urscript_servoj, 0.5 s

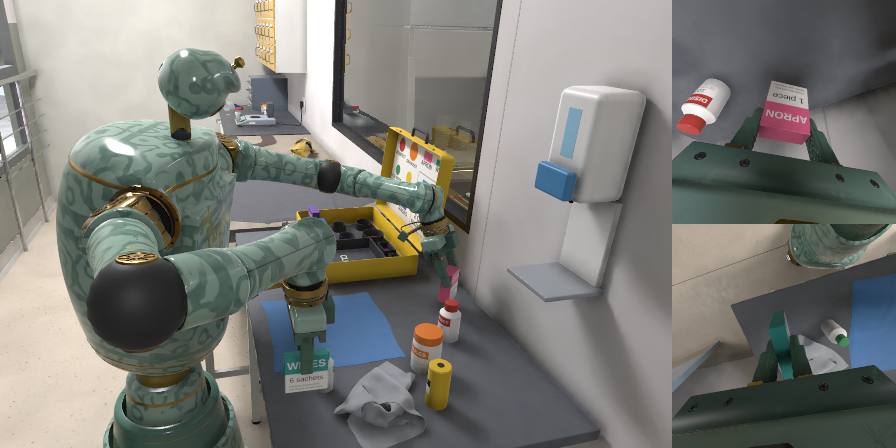R joints 127 65 -118 136 -114 95 -155, 363 -263 150, 1 0 -100, -25 97 0, 17. L joints 83 30 -73 70 91 -80 32, 680 178 85, 37 -19 -91, 49 87 1, 56. Torso joints 274. Base. Camera 432 -915 663, -4 92 -38, 100 5 3
servoj([2.2147, 1.1426, -2.0676, 2.3820, -1.9963, 1.6562, -2.7113]) # right
rq_move(215) # right
servoj([1.4421, 0.5215, -1.2823, 1.2247, 1.5923, -1.3910, 0.5612]) # left
rq_move(126) # left
set_torso([0.274])
set_base([0.000, 0.000, 0.0000])

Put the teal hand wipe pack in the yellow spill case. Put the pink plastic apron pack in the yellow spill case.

servoj([2.2379, 1.0656, -1.9860, 2.2994, -1.9165, 1.7215, -2.5592]) # right
rq_move(226) # right
servoj([1.4920, 0.5398, -1.2737, 1.2754, 1.6442, -1.4670, 0.6181]) # left
rq_move(137) # left
